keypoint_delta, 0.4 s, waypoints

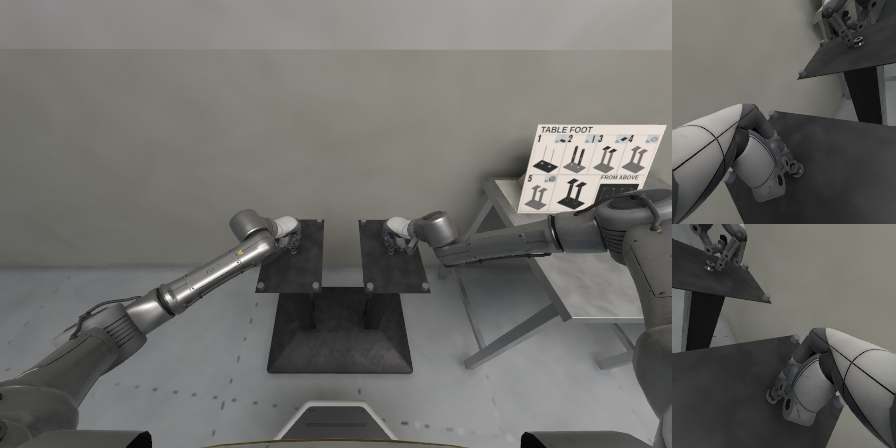R 177 677 509, -5 100 6, -57 -8 82, 0, tips 22 47 87, 19 48 133, 7 47 80, -11 44 71. L -138 677 512, 5 100 7, -58 8 -81, 0, tips 22 -47 87, 19 -50 134, 6 -47 80, -11 -43 72. Base. Head 0 48. Camera 1403, 0 75 67, 100 0 0

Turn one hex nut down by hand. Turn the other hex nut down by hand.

R530499471500500501500500501t500501500i500504501m500500501r500500501 L485499462500499502500499502t500500500i499499501m500500501r500501501 B500499499 E499500
